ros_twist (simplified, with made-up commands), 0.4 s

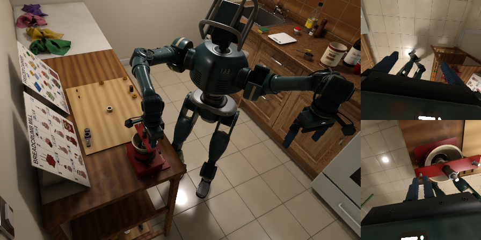R 565 -56 227, -2 2 -100, -56 -83 0, 14. L 438 432 433, 0 1 -100, 72 -69 0, 110. Base. Camera 1095 266 989, -66 -27 -71, -47 88 10

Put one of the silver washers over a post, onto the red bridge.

right_twist: {linear: {x: 0.000, y: -0.001, z: -0.008}, angular: {x: 0.00, y: 0.00, z: 0.00}}
right_gripper: {position: 0.000}
left_twist: {linear: {x: 0.000, y: 0.000, z: 0.000}, angular: {x: 0.00, y: 0.00, z: 0.00}}
left_gripper: {position: 0.110}
cmd_vel: {linear: {x: 0.000, y: 0.000}, angular: {z: 0.000}}
